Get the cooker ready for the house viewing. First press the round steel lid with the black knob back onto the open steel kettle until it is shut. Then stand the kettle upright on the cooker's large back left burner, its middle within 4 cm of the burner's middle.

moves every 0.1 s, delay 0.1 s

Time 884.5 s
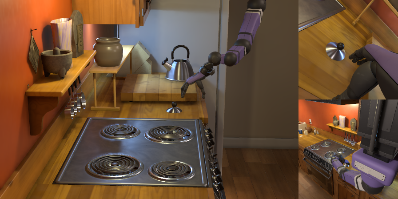C517 R562689885501600500400501505093t515490622i521603619m504605623r487605619l472601598e635633942

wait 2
Ri501500500r500493502l500498501
Ri502500500m501500500r500464501l501481507
Rm502500500r501442485l504457503
Rm502500500r503441464l509441481
Ri501500500r504464462l509453467
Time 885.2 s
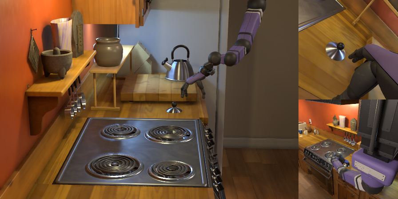C517 R562689885501600500400501505093t515490622i523603619m505605623r487568620l473580605e635633942

Rr503485473
Rl503494489
Rr500499495l501499498
Rl501499498 B500502500
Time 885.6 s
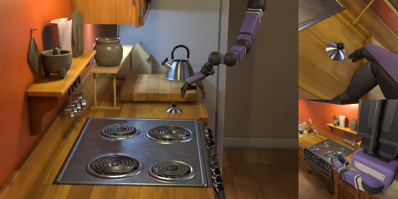C517 R562689885501600500400500505093t515490622i524603619m506605623r491532581l481533574e635633942

Rl501500497 B500507500
Rl501500498 B500514500
Rr500500499l501500499 B500522500
Rl501500499 B500530499
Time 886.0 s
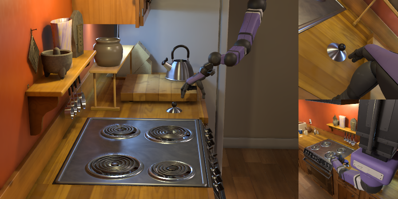C517 R561690883501600500400501505093t515490622i524603619m506605623r491532579l481532572e635633940

B500537499
B500544499
B499550499
B499556499
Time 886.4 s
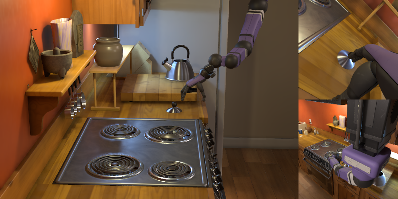C517 R560690869501600500400501505093t515490622i524603619m506605623r491532578l481532571e634633926

B500561499
B500565499
B499569499
B499572499
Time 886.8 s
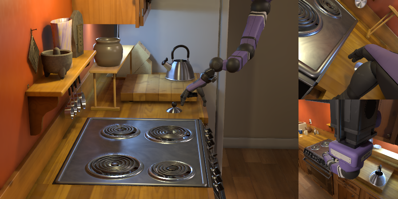C517 R559689845500600500400500505093t515490622i524603619m506605623r491532578l481532571e633633902

B499575498
B499577498
B499578498
B499579499
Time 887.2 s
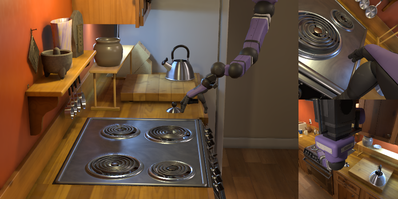C517 R557689816501600500400501506093t515490622i524603619m506605623r491532578l481532571e631633873

B499578499
B499577499
B499574498
B499572498
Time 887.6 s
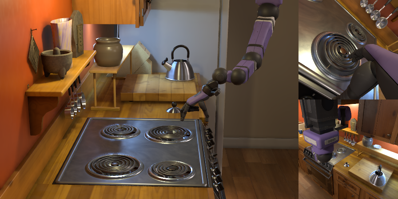C517 R555689785500600500400500506093t515490622i524603619m506605623r491532578l481532571e629633841

B499568499
B498564499
B498559499
B499554499
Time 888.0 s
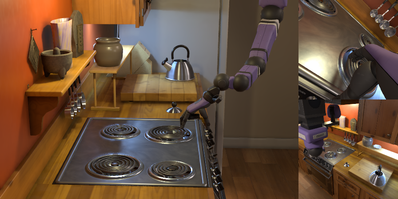C517 R553689758501600500400500506093t515490622i524603619m506605623r491532578l481532571e627633813

B500549499
B499542499
B499535499
B499528500
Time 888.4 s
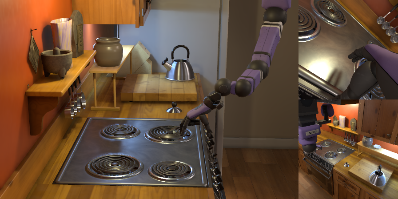C517 R551689738500600500400500507093t515490622i524603619m506605623r491532578l481532571e626633793

B500521500
B500513500
B500506500
hold
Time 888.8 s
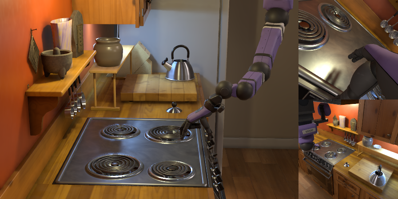C517 R551689729500600500400500507093t515490622i524603619m506605623r491532578l481532571e625633784

hold
hold
R497501509502498501500t500509500i500493502m500492500
R494503519504496502500t500512500i500490503m500488500
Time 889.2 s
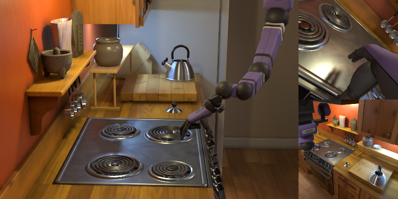C517 R551689728501600500400501507093t515490622i524603619m506605623r491532578l481532571e626633784

R491505532506494503500t500511500m500488500
R489505539507493504500t500511500i500492502m500488500
R487506548509492505500t500504500i500496501m501500500
R487506552511491505500t500511500i500495501m500496500r500499498l501500499
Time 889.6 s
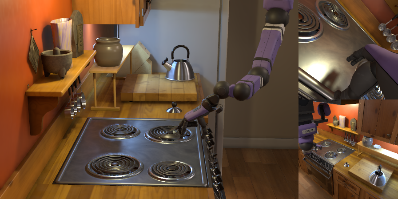C517 R547691739496600507400496499073t515504622i524593622m506591623r491532578l481532571e626641791

R488506555512491505500t500499500m500497500r500499500l501500500
R489505555512491505500t500501500i500496500m500495500
R491504556513492505500t500500499m500497500
R492503556513492505500t500503500i500499500m500497500r500500499
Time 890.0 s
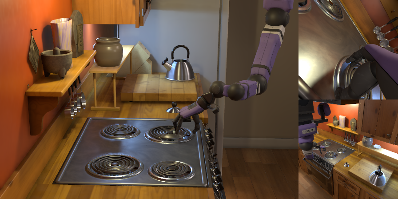C517 R542693761488597521402491485064t515508622i524587623m506587623r491531578l482532570e628653804

R494502555514492505500t501519497i499491500m500489498r500499497l501500498
R495502557514493505500t500501500i500499500m500500499r500500499l500500501
R496500556514493505500t500496500m500503500
R497499557514494504500r500501501
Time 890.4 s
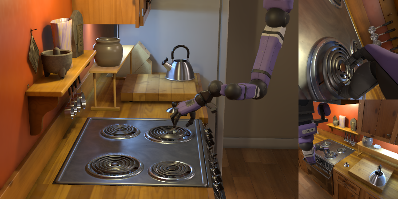C517 R539693784478590537405488472046t516519621i523581623m506580622r491531577l482532569e632662817

R499498556515494504500
R500497556515495504500l501501500
R503497556516495503500
R503496556516496503500
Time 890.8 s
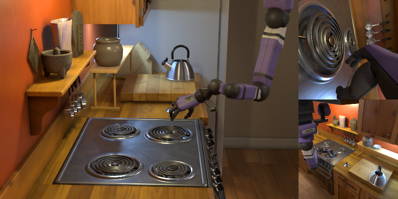C517 R538692808469580552408489462059t515511622i524585623m506585623r491532579l481532571e638668830

R505495556516496503500
R506494556517497503500
R507493556517497502500
R508492555517497502500
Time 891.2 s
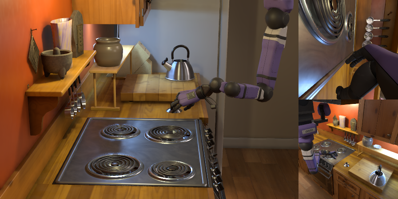C517 R540690831463565566411495455059t515511622i524585623m506585623r491532579l482532570e646672842

R509493555517498502500
R509495553517498502500
R504502547513499501500
R500510539509499500500
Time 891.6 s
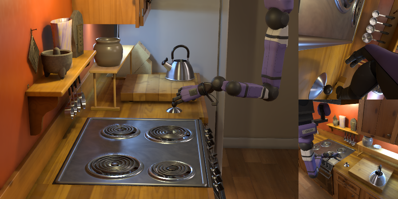C517 R543686853459548578413504452059t515511622i524585623m506585623r491532579l482532570e656674851

R495515527505500500500
R495515517
R496510507500500501500
hold
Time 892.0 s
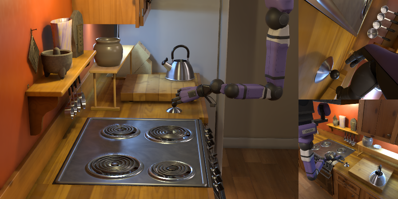C517 R542691866459541582413508452059t515511622i524585623m506585623r491532579l482532570e661674854

hold
R500500500
hold
R498503504t500504500i500495500m500495500
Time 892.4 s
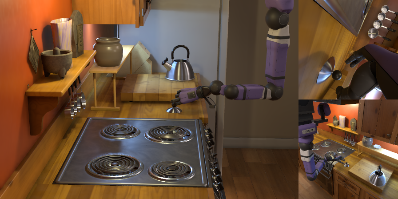C517 R541692866459541581413508452059t515511622i524585623m506585623r491532579l482532570e662674854

R493507509
R490511513i500495500m500495500
R489511514500499500500t500502500i500495500m500495500
R491511513t500502500i500495500m500495500
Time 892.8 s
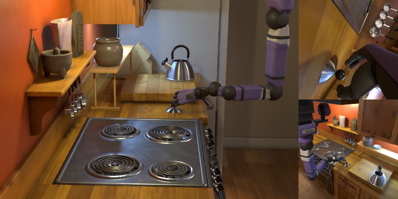C517 R538695870459541581413508452050t515514622i524579623m506579623r491532579l482532570e661674854

R493509513t499502500i500495500m500495500
R495506509t499503500i500495500m500495500
Rt500503500i500495500m500495500
Rt500503500i500495500m500495500
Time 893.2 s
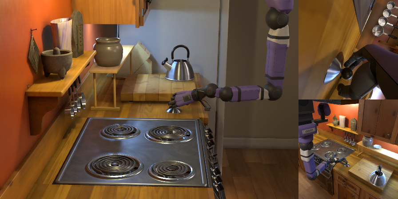C517 R536698875458541581413508451041t515517622i524573623m506573623r491532579l482532570e660674854

Rt500504500i500495500m500495500
Rt500504500i500495500m500495500
Rt500505500i500495500m500495500
Rt500505500i500495500m500495500
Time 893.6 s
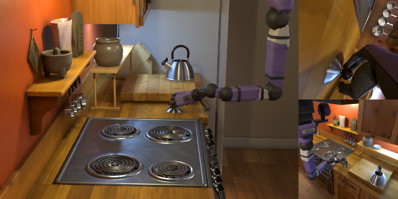C517 R536698875458541581413508451030t515522622i524566623m506566623r491532579l482532570e660674854

Rt500505500i500494499m500495500
Rt500505500i500495499m500495500
Rt500504499i500498500m500498499
Rt501514496i499495499m500495497r500499496l501499498
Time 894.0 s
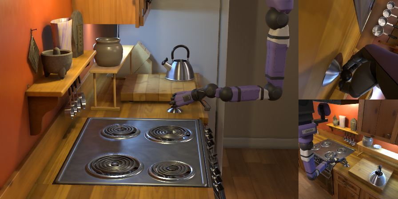C517 R536698875458541581413508451023t515524622i524562623m506562623r491532579l482532570e660674854

Rt502522493i498491498m499491496l501499496
Rt502523492i498489497m499490495r500499496l502499496
Rt502523492i498487496m499488495r500499496l502500496
Rr500499496l502500496
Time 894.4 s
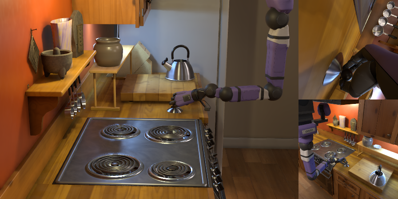C517 R536698875458541581413508451020t515527622i524562623m506562622r492531575l483531566e660674854

Rr500499496l501499496
Rt503523492m500489496r500499496l501499496
Rr500499496l500499496
Rr500499496
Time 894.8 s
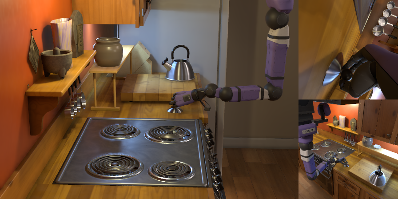C517 R536698875458541581413508451020t515527622i524561622m506561623r492529570l484530561e660674854

R500498500r500499496l500500498
R500490500r500500496
R500479500
R500466502r500500497l500501499
R501459507501501500500
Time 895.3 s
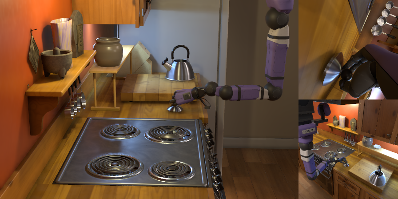C517 R536694875458541581413508451020t515527622i524561622m506561623r492529566l483530558e660674854

R505459520
R509464534500502500500
R514473547
R514479553500503500500
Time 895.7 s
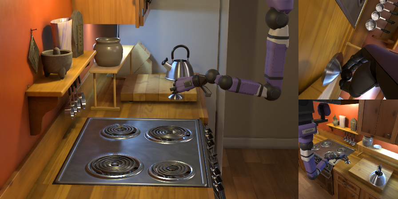C517 R538679882459541582413508452020t515527622i524561622m506561623r492528565l483531556e659674853

R516485556
R515484555500503500500
R516485555500503500500
R515484554
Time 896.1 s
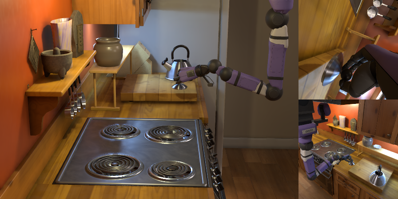C517 R544671904462541583411508455020t515527622i524561622m506561623r492528565l483531556e661674853

R515485555501502501500
R515485555501502500500
R514485555500502500500
R515484556500502500500
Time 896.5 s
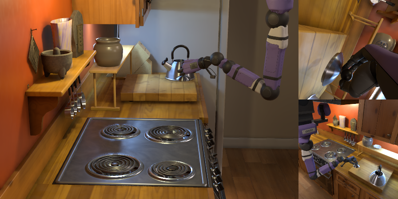C517 R550665926464540584410508458020t515527622i524561622m506561623r492528565l483531556e656674856

R516485555500502500500
R515485554500502500500
R514485554500503500500
R513485554
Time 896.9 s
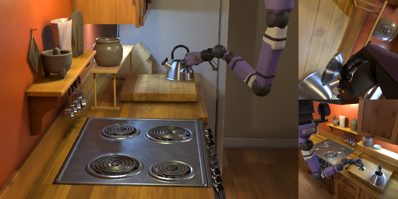C517 R556659948467540586408508461020t515527622i524561622m506561623r492528565l483531556e648672869

R509487549499502499500
R505488543
R499492532
R496495524
